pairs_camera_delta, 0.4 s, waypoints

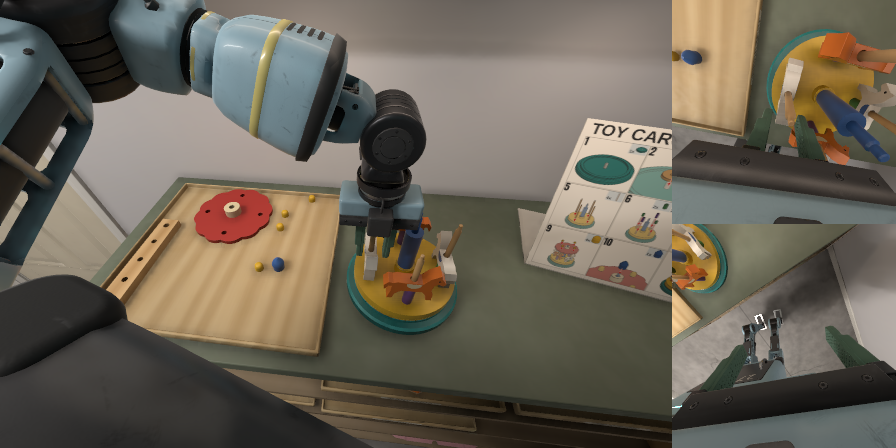R 304 83 95, 0 70 72, 92 28 -27, 110. L 62 40 455, 0 70 72, 100 7 -7, 32. Base. Head 23 46. Camera 490, 0 -70 -72

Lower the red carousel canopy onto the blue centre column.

R: position x=+0 y=+0 z=+0 | L: position x=-18 y=-58 z=-43 rotation rx=+0.0 ry=+0.1 rz=+0.0 grip=+20
